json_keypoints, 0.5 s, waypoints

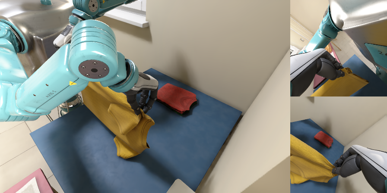R 611 -264 304, 0 0 -100, 52 85 0, 1, tips 15 35 125, 21 49 125, 7 52 126. L 263 -128 305, 0 0 -100, 39 92 0, 0, tips 14 -37 125, 21 -50 126, 5 -49 125. Base. Camera 711 -536 598, -24 72 -65, 94 34 3
{"right": {"points": [611.6, -264.2, 424.4, 605.9, -273.3, 304.4, 616.7, -255.6, 304.3], "thumb": [15.2, 34.7, 125.2], "index": [21.1, 49.3, 125.3], "middle": [6.8, 51.6, 125.7]}, "left": {"points": [262.6, -127.8, 424.8, 266.5, -119.0, 304.8, 258.7, -137.4, 304.8], "thumb": [14.1, -37.0, 125.0], "index": [21.1, -50.3, 125.6], "middle": [5.1, -49.3, 125.1]}, "base": [0.0, 0.0, 0.000]}

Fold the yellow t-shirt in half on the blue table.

{"right": {"points": [625.3, -231.1, 393.3, 619.9, -239.3, 273.3, 630.7, -222.5, 273.4], "thumb": [19.3, 73.3, 106.2], "index": [18.3, 25.5, 112.4], "middle": [5.1, 39.6, 118.8]}, "left": {"points": [277.0, -94.1, 393.4, 280.9, -84.2, 273.5, 273.1, -102.6, 273.4], "thumb": [19.5, -74.7, 105.4], "index": [18.5, -25.7, 112.7], "middle": [4.9, -37.8, 118.1]}}
